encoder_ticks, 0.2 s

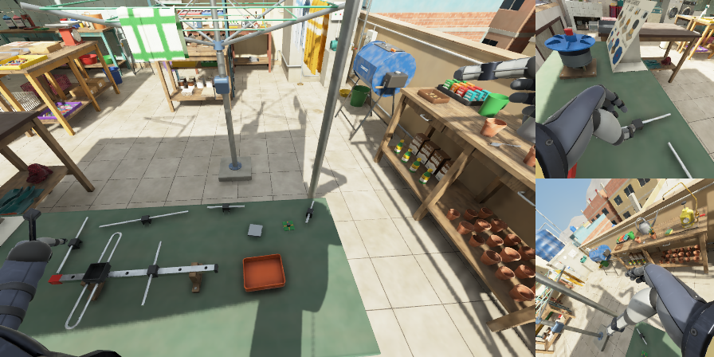R joints 127 63 -78 139 -116 97 -19, 460 -209 634, 81 49 -33, 48 -87 -11, 96, tips 15 -12 123, 21 106 124, 4 106 125, -13 107 122, -28 104 102. L joints -21 40 35 82 4 -50 109, 345 763 97, 60 22 -77, 35 -94 1, 16, tips 15 -25 123, 16 -68 125, 6 -43 74, -10 -40 66, -21 -39 59. Torso joints 824. Base. Camera 131 17 720, 71 14 -69, 20 -98 0
3489,2762,1156,3634,724,3149,1834,96,15,-12,123,21,106,124,4,106,125,-13,107,122,-28,104,102,1808,2501,2445,2984,2096,1482,3288,16,15,-25,123,16,-68,125,6,-43,74,-10,-40,66,-21,-39,59,824,0,0,2048

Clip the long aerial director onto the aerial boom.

3488,2764,1156,3636,723,3149,1835,96,15,-12,123,21,106,124,4,106,125,-13,107,122,-28,104,102,1848,2489,2414,2908,2054,1538,3307,21,15,-22,124,15,-73,125,6,-44,74,-10,-40,66,-21,-39,59,825,0,0,2048
